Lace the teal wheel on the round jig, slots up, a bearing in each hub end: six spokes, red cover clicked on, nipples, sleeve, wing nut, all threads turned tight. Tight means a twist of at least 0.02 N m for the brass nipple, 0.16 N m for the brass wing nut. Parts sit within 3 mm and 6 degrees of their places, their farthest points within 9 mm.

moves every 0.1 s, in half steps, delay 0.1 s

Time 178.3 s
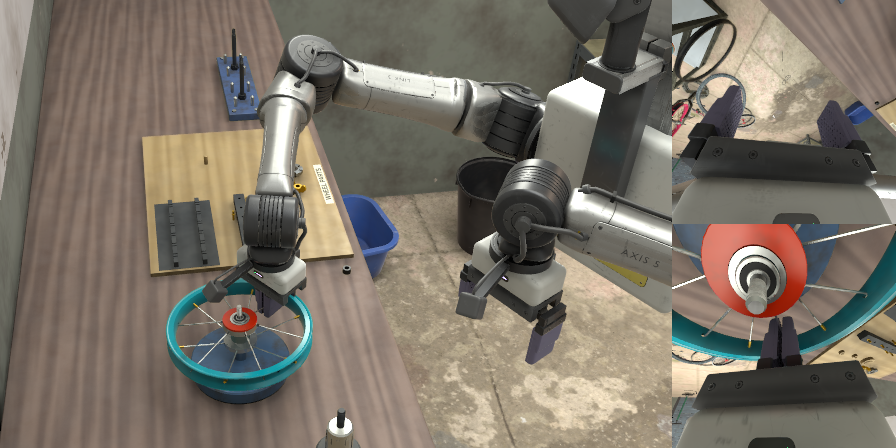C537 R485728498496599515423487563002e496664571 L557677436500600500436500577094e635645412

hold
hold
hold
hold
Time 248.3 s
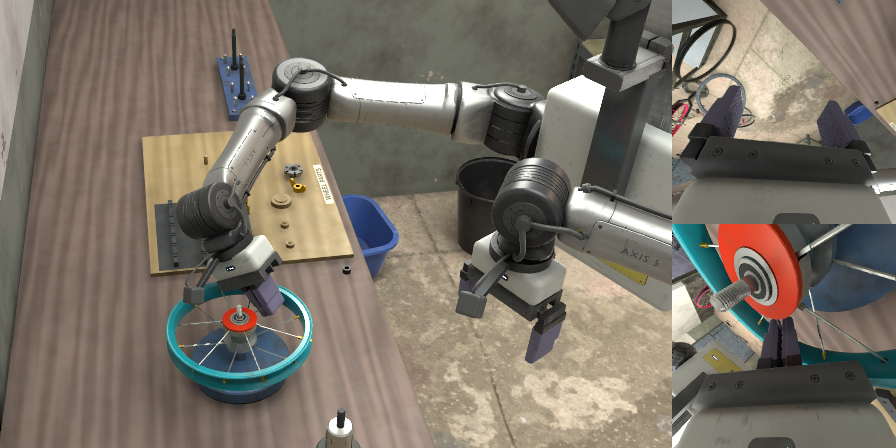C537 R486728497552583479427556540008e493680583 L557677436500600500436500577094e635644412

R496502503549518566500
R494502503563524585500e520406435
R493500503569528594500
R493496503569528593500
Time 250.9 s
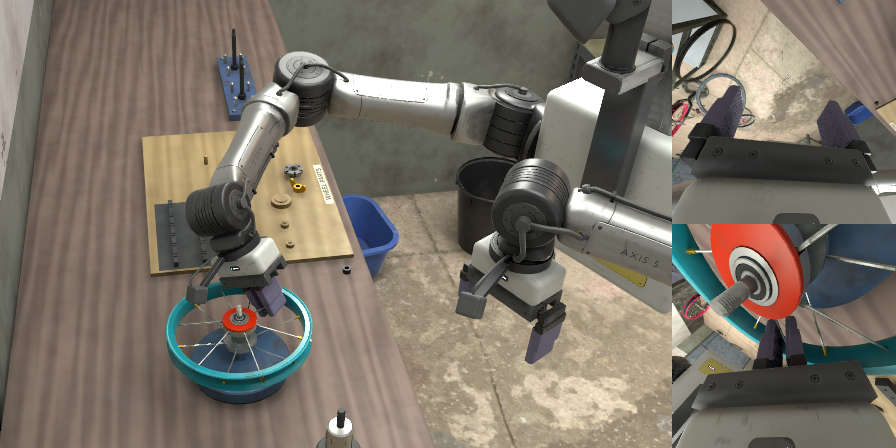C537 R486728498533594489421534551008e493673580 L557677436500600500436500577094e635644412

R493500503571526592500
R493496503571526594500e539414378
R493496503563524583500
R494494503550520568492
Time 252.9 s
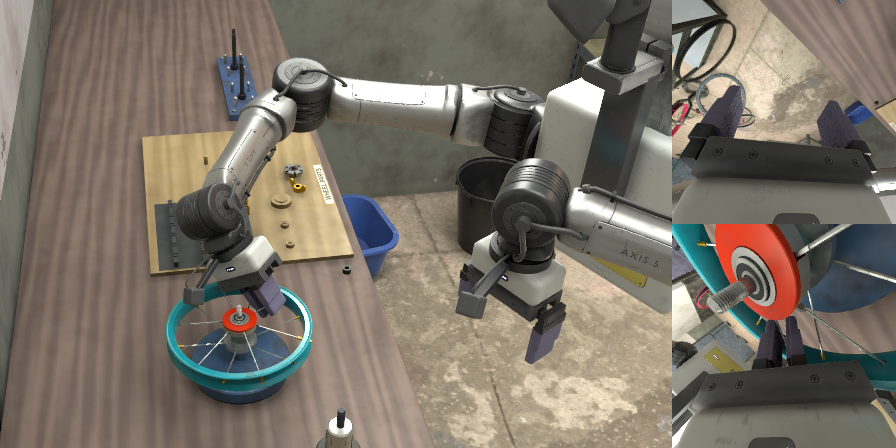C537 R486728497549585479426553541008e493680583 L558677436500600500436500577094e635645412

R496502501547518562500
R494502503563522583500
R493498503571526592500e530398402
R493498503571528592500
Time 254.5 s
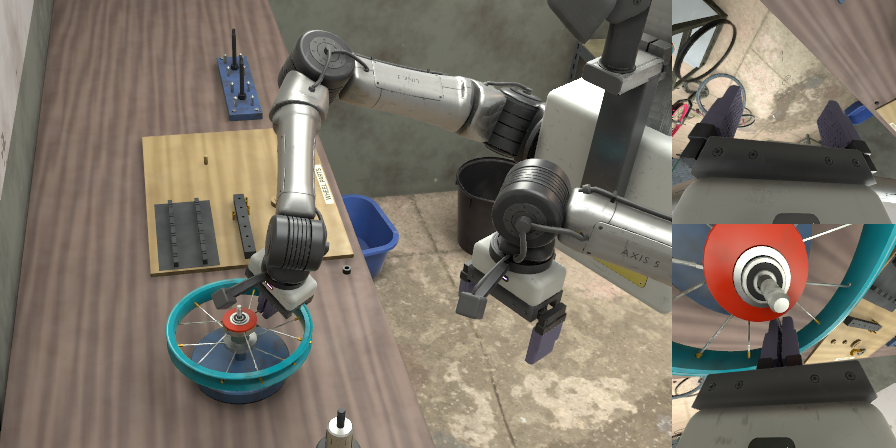C537 R485728498494598518424484563002e497662568 L557677436500600500436500577094e635645412

R509500494426472404500
R507498495429474410510e482592567
R504496497449482437507
R502498498473492465500
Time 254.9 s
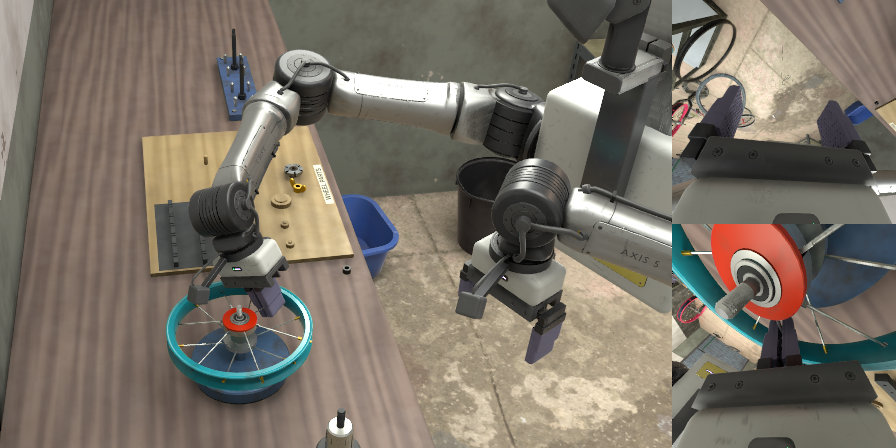C537 R487727497553582477427557538004e493679583 L557677436500600500436500577094e635645412

R502500498489498486500
hold
hold
hold
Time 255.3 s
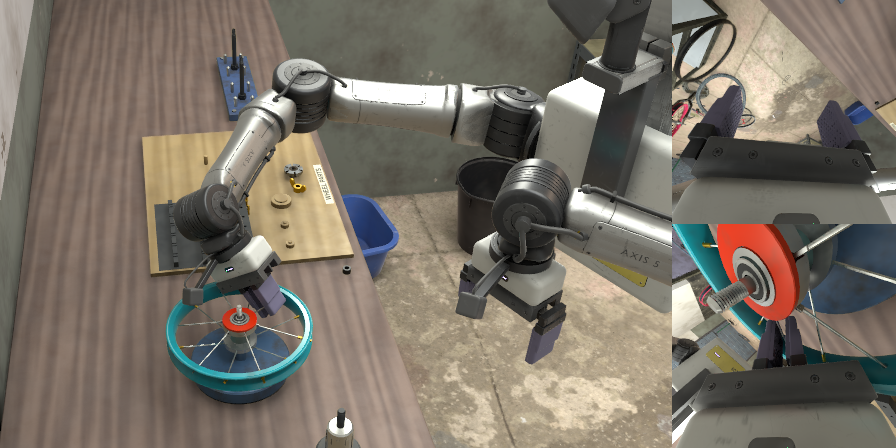C537 R487728497556579475430561536008e493681583 L557677436500600500436500577094e635645412

R500500500
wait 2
R498502502524508528500
R496504503546516560500
R494500501563522582500
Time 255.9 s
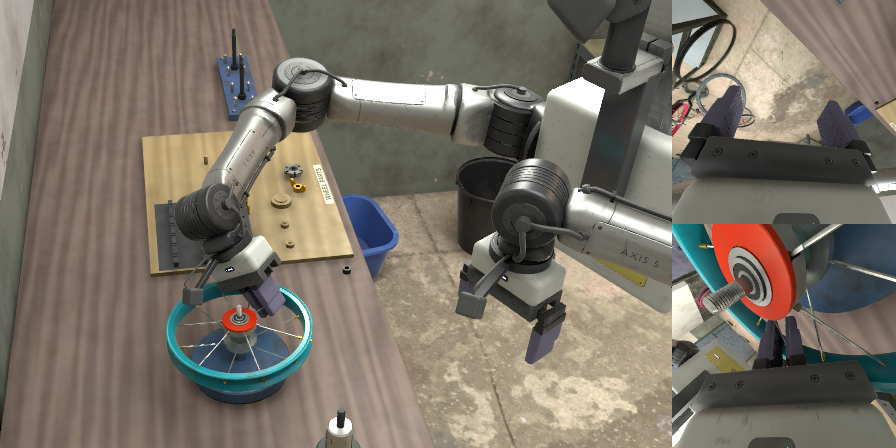C537 R487728498545588482424548545008e493675581 L557677436500600500436500577094e635645412

R493500503568526589500
R493498503569526591500e534412393
R493496505563524585500e540432382
R494494503552518569500e540454392
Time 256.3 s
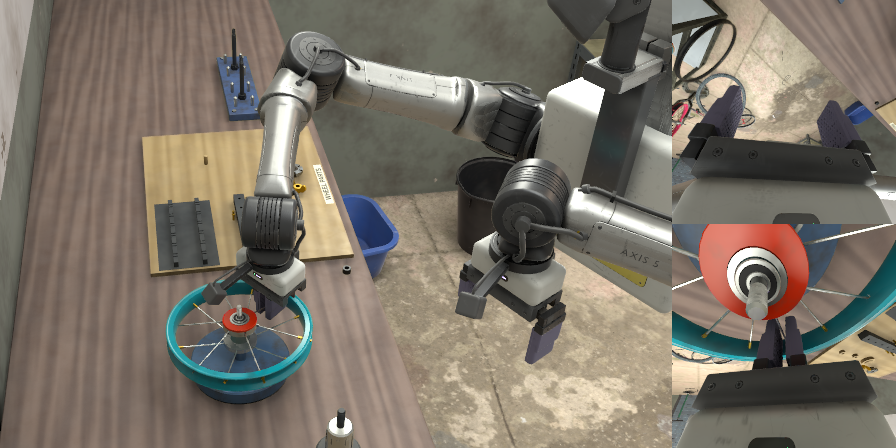C537 R485728498486596525427473563008e499658561 L557677436500600500436500577094e635645412

R496496503539514552492
R498496502522508530500
hold
hold
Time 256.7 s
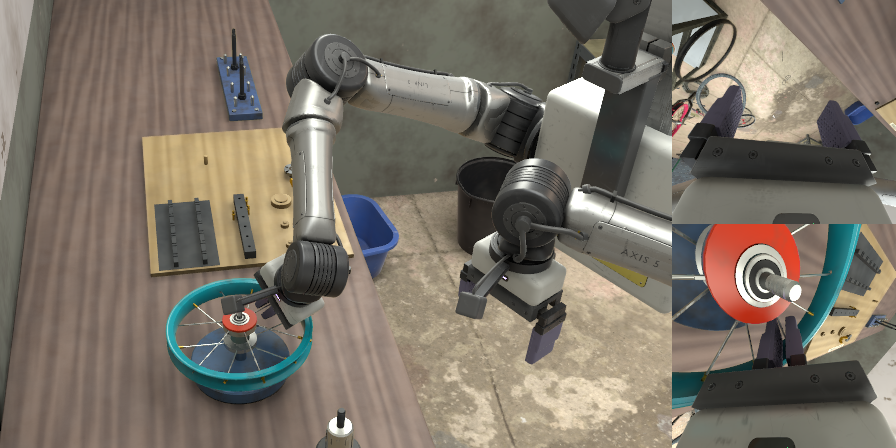C537 R484727499461579548447439559008e504655550 L558677435500600500436500577094e635645412

hold
hold
R500502500497498493500
R502506498472490463500
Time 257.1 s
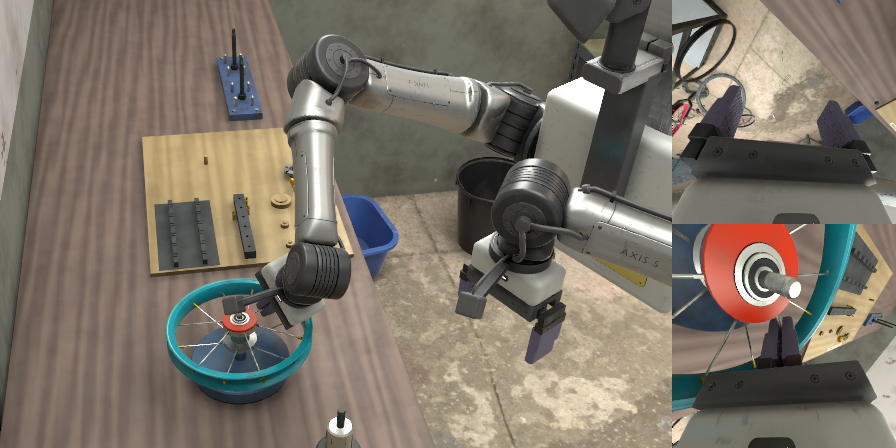C537 R485727499461579548447439558002e504655551 L557677436500600500436500577094e635645412

R504506497447480429500
R506504497432474411500
R507502495427474406500
R509500494426474404500
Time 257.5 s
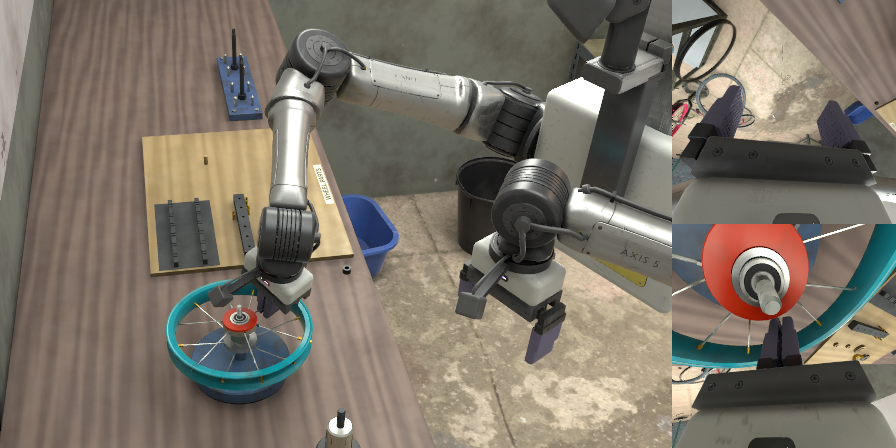C537 R486728498510599505420505560002e495666574 L557677436500600500436500577094e635645412

R507498495429474410510e482594567
R504498497449482437507
R502498500474492468500
R500500498503502504500
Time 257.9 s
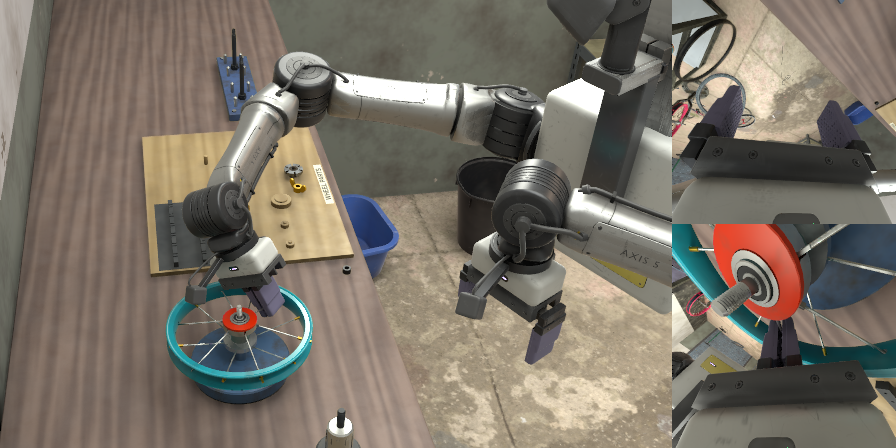C537 R487728497554581477428559538012e493680583 L557677436500600500436500577094e635645412

R498502500525508532500
R496502501549516562500
R494502503563524582500
R493500503571526594500
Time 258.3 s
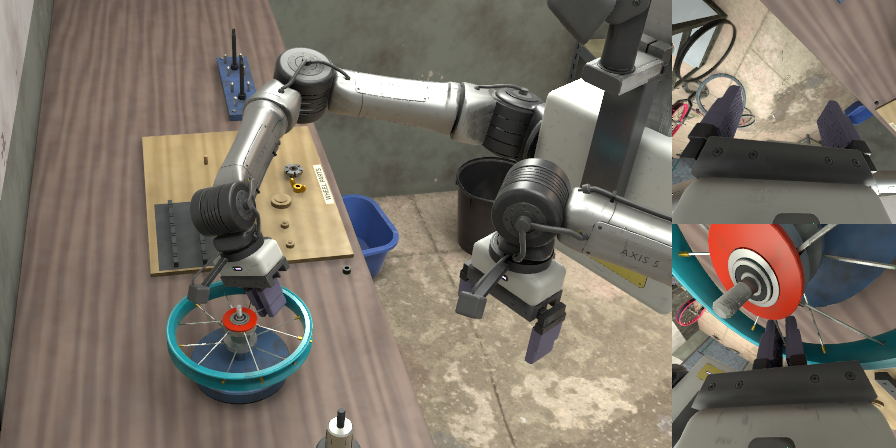C537 R486728498518598500419515557008e495668576 L557677436500600500436500577094e635645412

R491498506571526594500e540414380
R493494505563524583500e540444380
R494494503550520568492e530484402
R498498502530512541500
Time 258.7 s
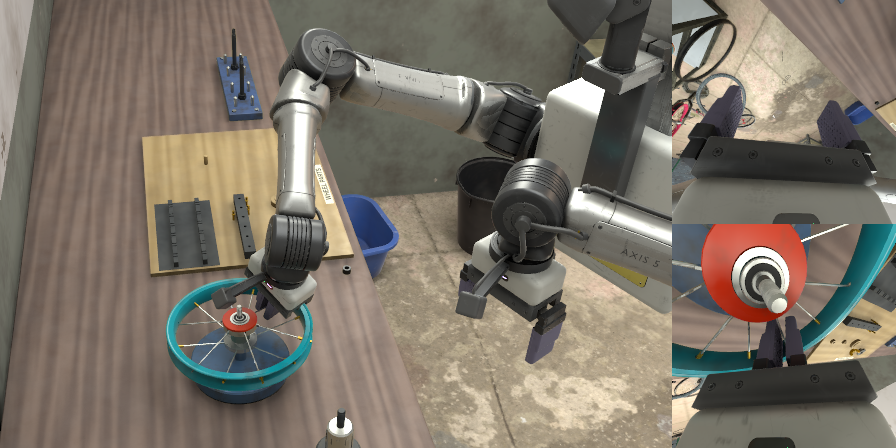C537 R485728499470587539438451562008e502657554 L557677435500600500436500577094e635645412

hold
hold
hold
R500500500
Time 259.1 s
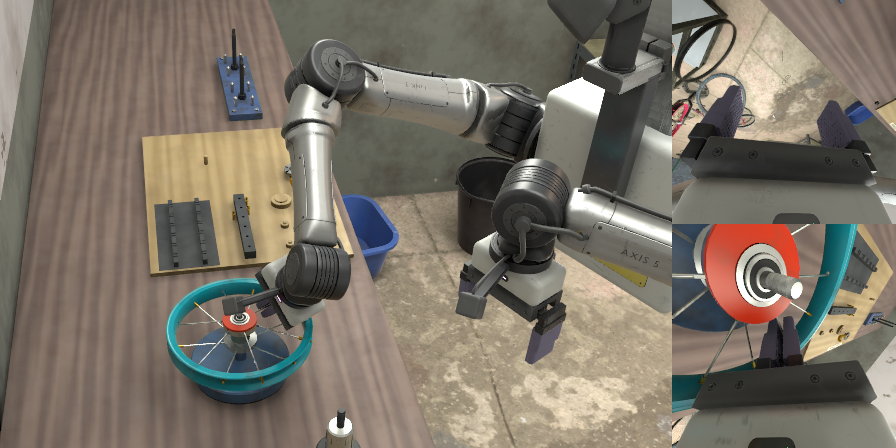C537 R484727499461579548447438559002e503657551 L557677436500600500436500577094e635645412

R500502500495498495500
R502504498472488463500
R506504497447480429500
R506504497433474409500
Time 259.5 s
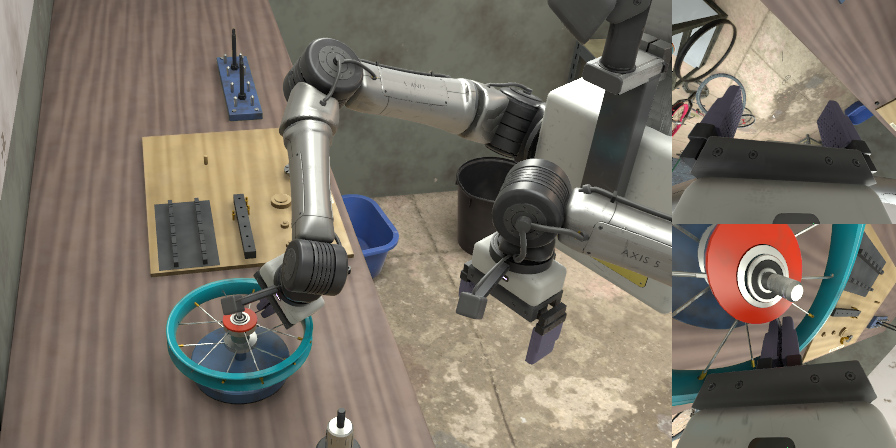C537 R485728498480593530431465563002e498660562 L557677435500600500436500577094e635645412

R507502497429472406500
R509500494426474404500
R507498495429476410510
R504498497449482437507
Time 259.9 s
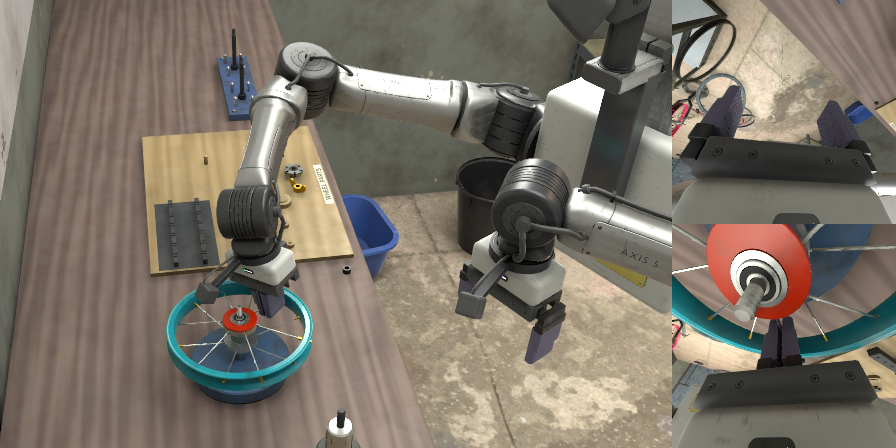C537 R487728497542589484423545546002e493678581 L557677436500600500436500577094e635645412

R502498500474492470500
R500500500505502507500
R496502501530510537500e506450487
R496502501551518563500
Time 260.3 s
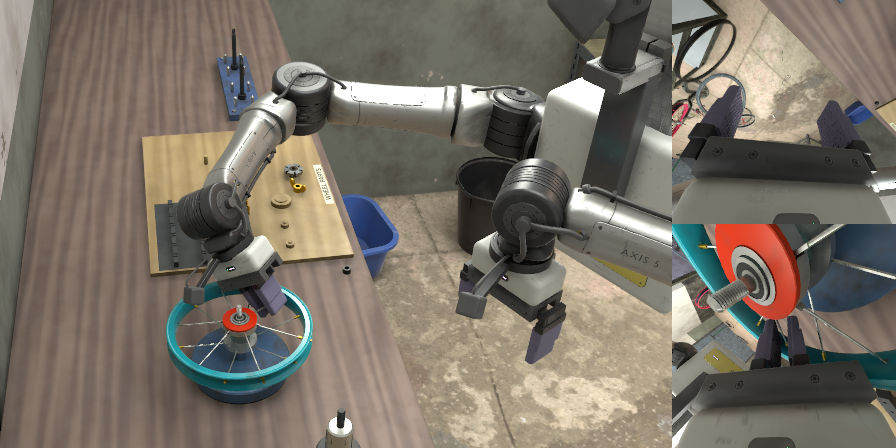C537 R487728497548586480425552542012e493678582 L557677436500600500436500577094e635645412

R494502503563524583500
R493500503569526595500
R493498505569526593500
R495496505558522576500e537444387
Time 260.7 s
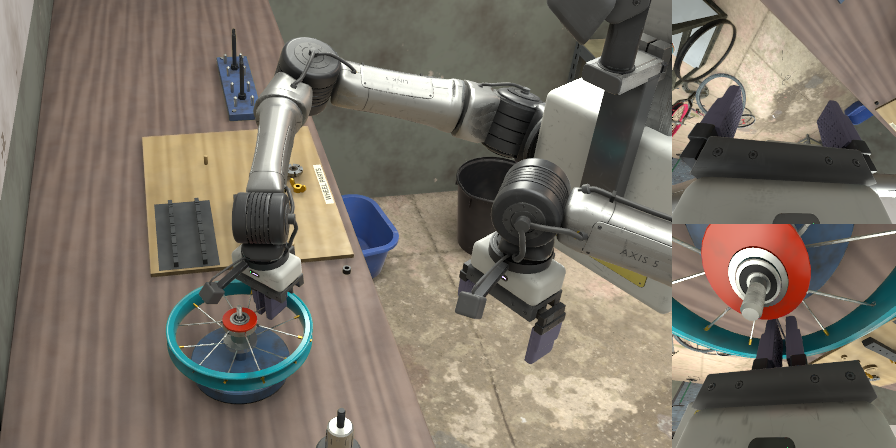C537 R485728498492598520424481563008e498662565 L557677436500600500436500577094e635645412

R496494503544516557492
R496496503527510535500
R498500502514506518500
R500500502505502507500
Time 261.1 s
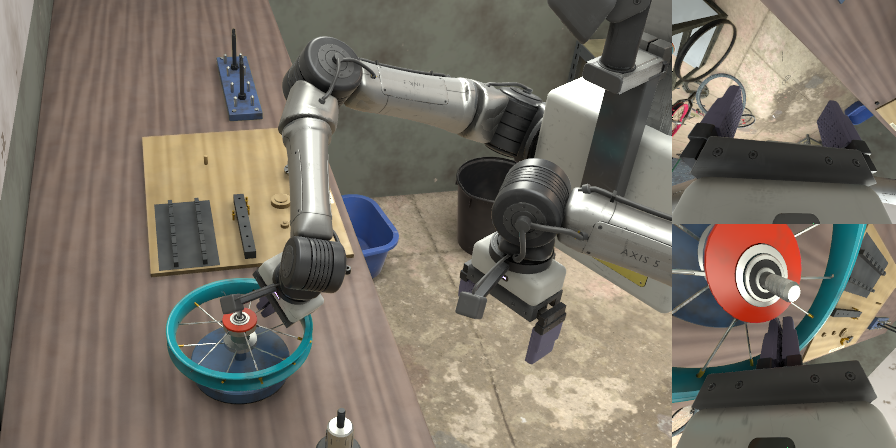C537 R484728499463580546445440559002e502657552 L557677435500600500436500577094e635645412

R500500500
hold
hold
R504504497472490463500
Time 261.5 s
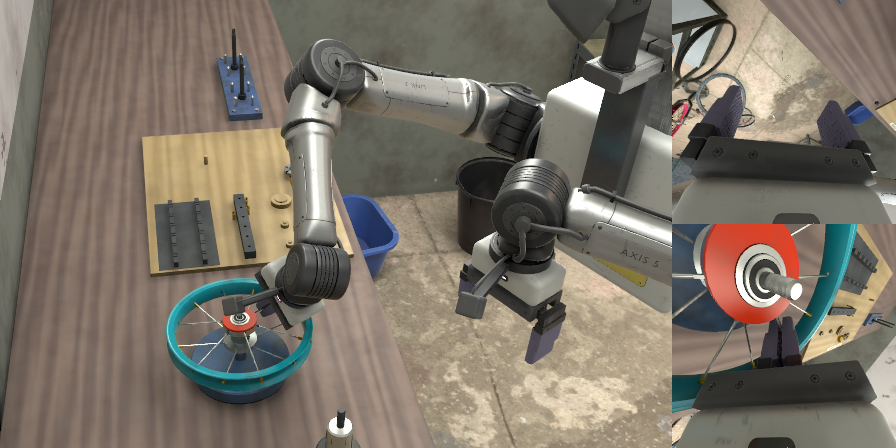C537 R484728499461579548447439558002e503657551 L557677436500600500436500577094e635645412

R506506497445480427500
R506504499429474408500
R507502497429472406500
R509500492426472404500
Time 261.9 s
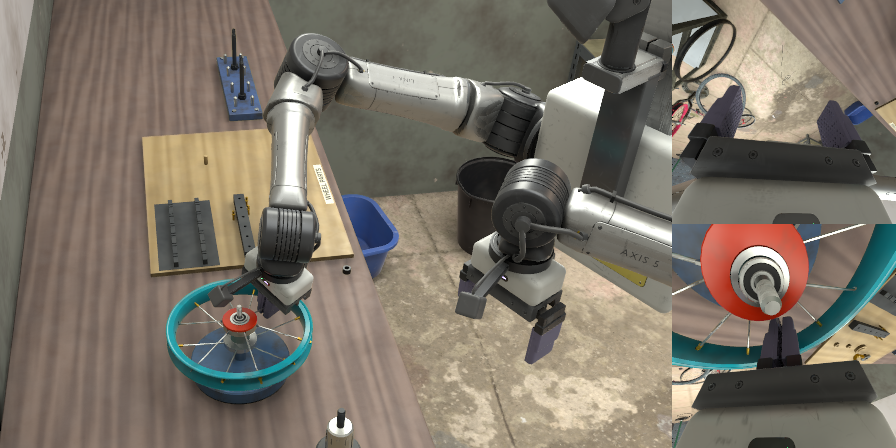C537 R486728498502599512421495562002e495668574 L557677436500600500436500577094e635645412

R507498495429474410510
R502496498449482437507
R500498500474492468500
R500500500503502504500e502486500
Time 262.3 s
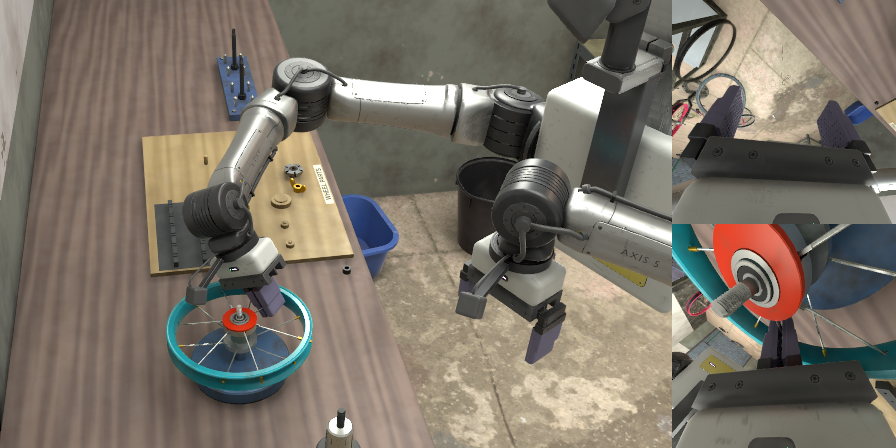C537 R487728497553582478427557538003e493683583 L557677436500600500436500577094e635645412

R498502500525510532500e504456489
R496500501547518562500
R493502503563524582500
R493502503571526592500
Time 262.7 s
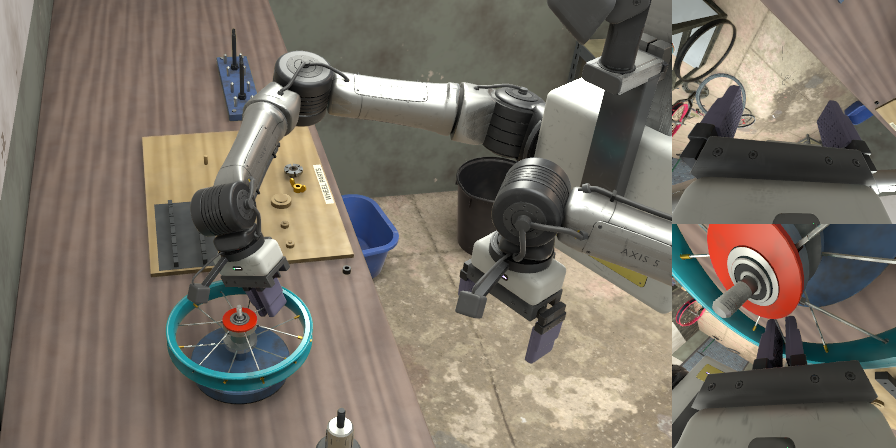C537 R486728498526596494420525554008e494670577 L557677436500600500436500577094e635645412

R493498505571526594500e536418383
R495494505563524583500e541438378
R494494503550520568492
R496496503530510541500
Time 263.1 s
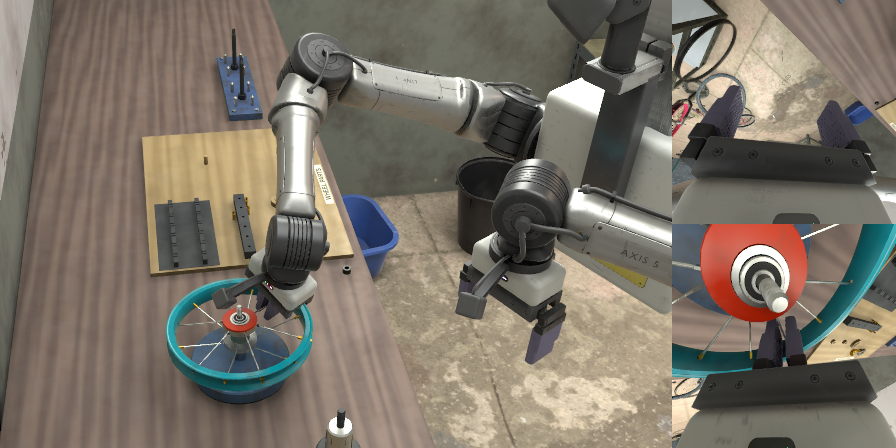C537 R485728499467584543442446561008e501657554 L558677435500600500436500577094e635645412

hold
hold
hold
hold
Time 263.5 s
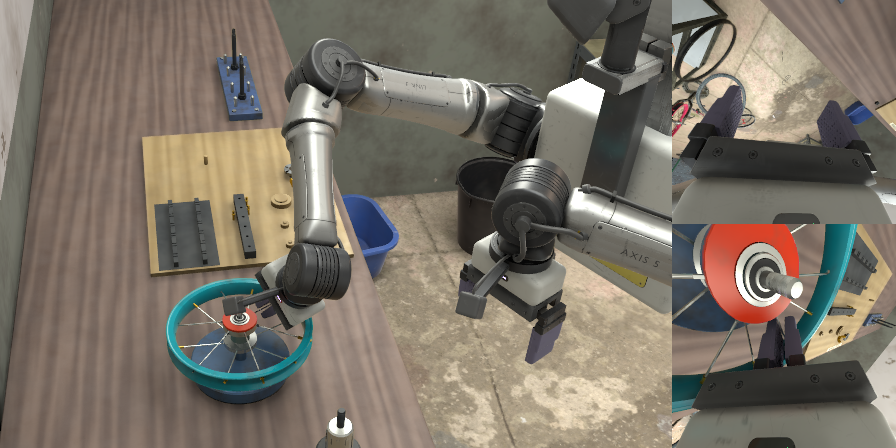C537 R484727499461579548447438558003e503657551 L557677436500600500436500577094e635645412

R502502498495500493500
R502504498472490463500
R504504497448480431500
R506504497434474411500
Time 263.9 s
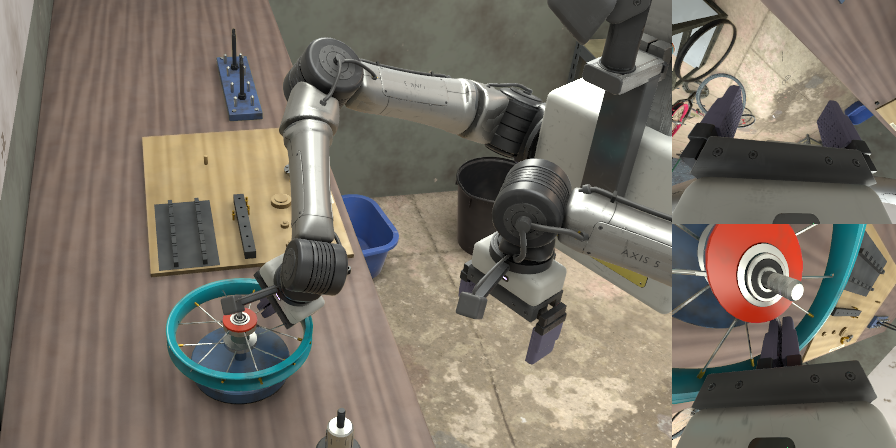C537 R485728498474590536435456562002e499660562 L558677435500600500436500577094e635645412

R507502495429474406500
R509500494426472404500
R507498495429474410510e484590566
R504498497449482437507
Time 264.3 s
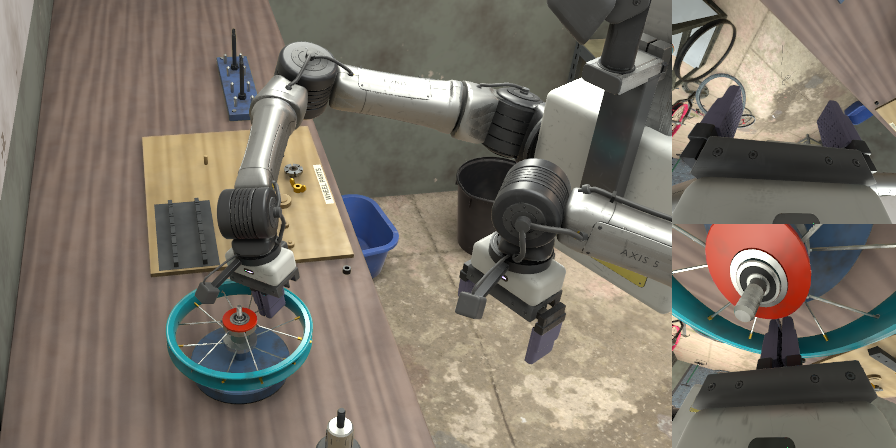C537 R487728497542589485423544546002e493677581 L557677436500600500436500577094e635645412

R500498498474492468500
R500500500503502504500
R498502502525510532500
R496502503547518562500
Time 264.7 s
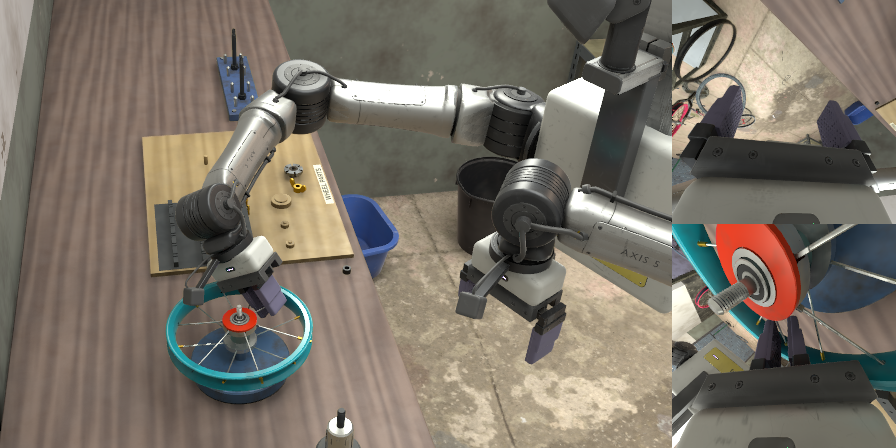C537 R487728497545587482424548544008e493678582 L557677436500600500436500577094e635645412

R493502503563524583500
R492500502571526592500
R493498503571526592500e536418381
R493496505563524583500e541436378
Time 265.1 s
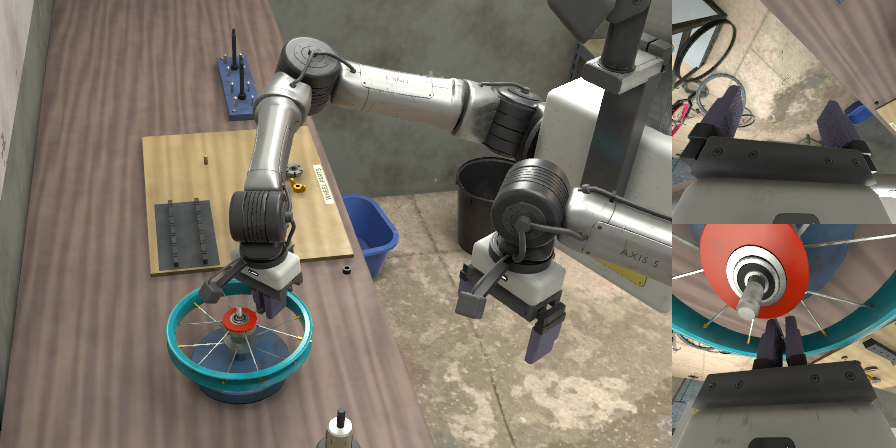C537 R485728498487596524427474563008e497661565 L557677436500600500436500577094e635645412

R495494505550520570492
R498496502530512541500
hold
R498498502502500502500
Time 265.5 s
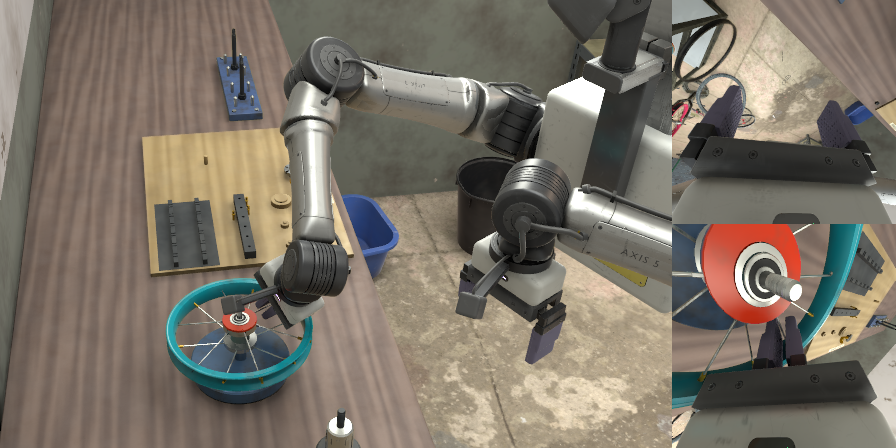C537 R485728499462579548447439559004e503656551 L558677435500600500436500577094e635644412

R498500500497498494500
R502504498472488463500
R505506495447480429500
R506504499432474411500
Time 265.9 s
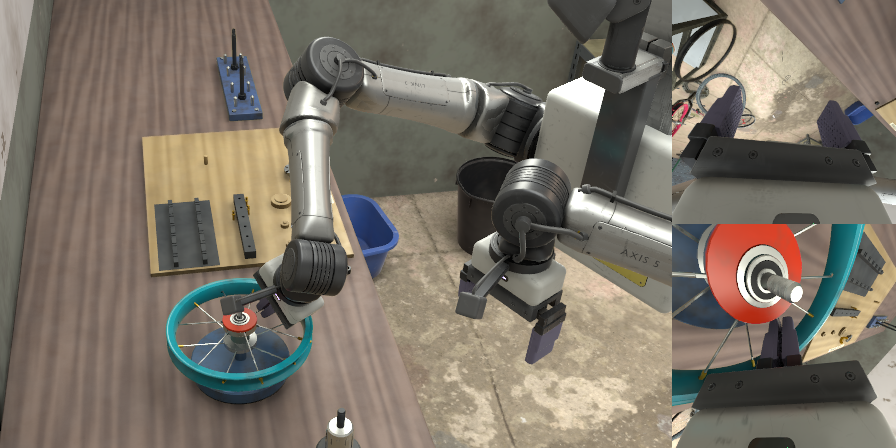C537 R485728498474590536435456562002e499659562 L558677435500600500436500577094e635644412

R507502497429472406500
R509500494426472404500
R507498495429476408510
R504498497449484435507
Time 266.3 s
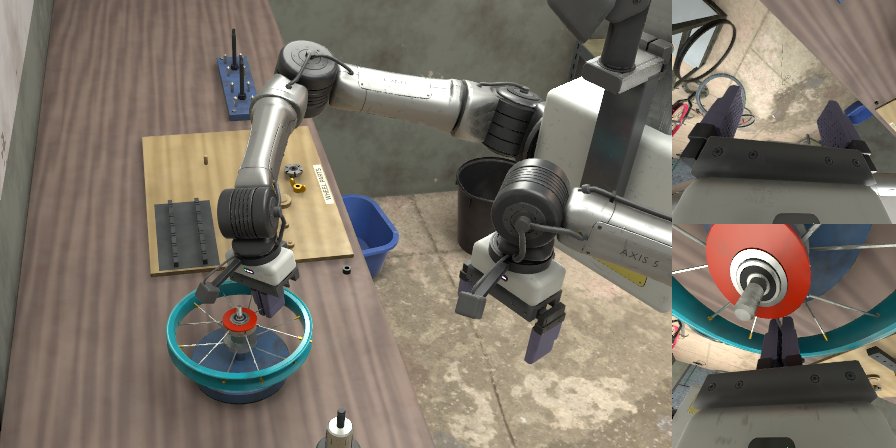C537 R486728497535593489421535550002e493678581 L557677436500600500436500577094e635645412

R502498500471490465500
hold
hold
hold
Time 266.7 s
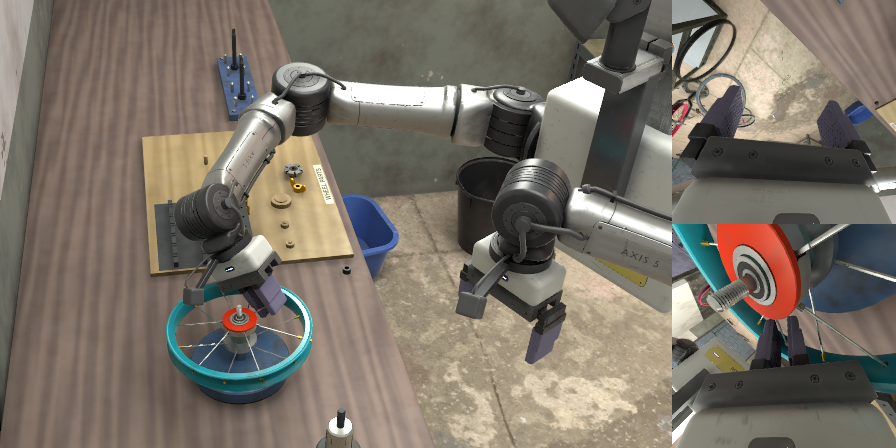C537 R487727497556579476429561536012e492683583 L557677436500600500436500577094e635644412

hold
hold
hold
R498502500522508528500e504458491
R496504501546518558500
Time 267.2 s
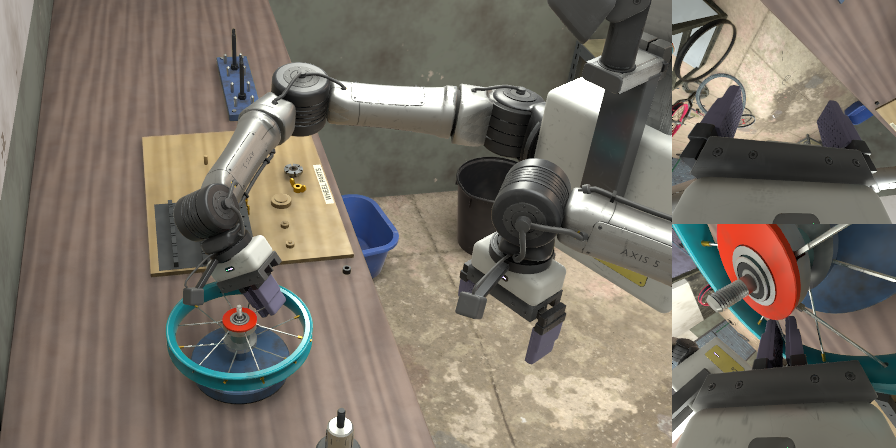C537 R487728497555580476429559537008e493680583 L557677436500600500436500577094e635645412

R494500501563524582500
R493500503568526589500
R493498505566524589500
R493496505563524583500
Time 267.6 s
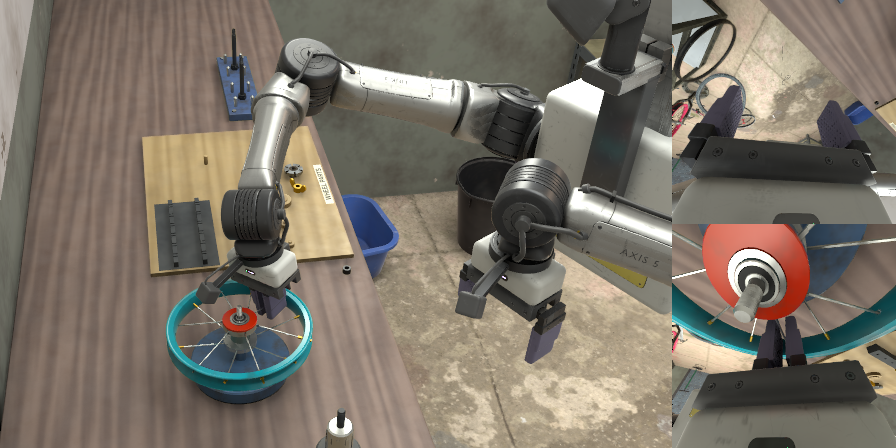C537 R485728498493598519424483563008e497662568 L557677436500600500436500577094e635645412

R495496505553520571500
R496496503539514554492e532472412
R498498502522508528500
hold
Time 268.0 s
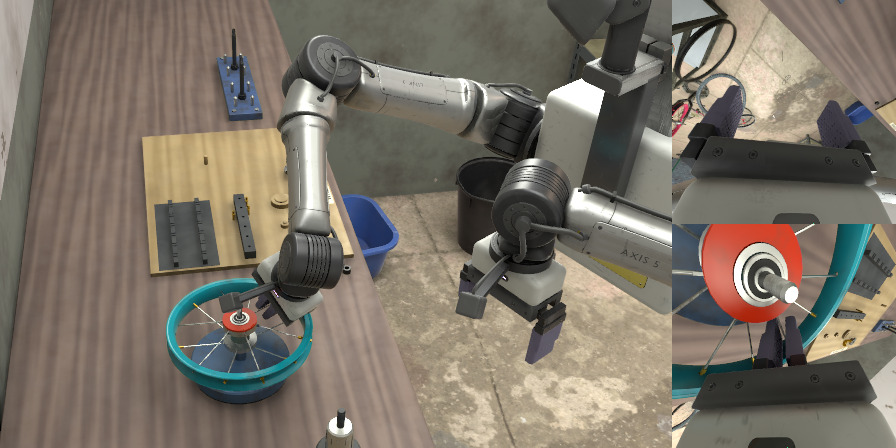C537 R485727499462579547447439559004e503656551 L558677435500600500436500577094e635644412

R498500500502500502500
R500500500497498494500
R504504497474490462500
R506506497447480429500
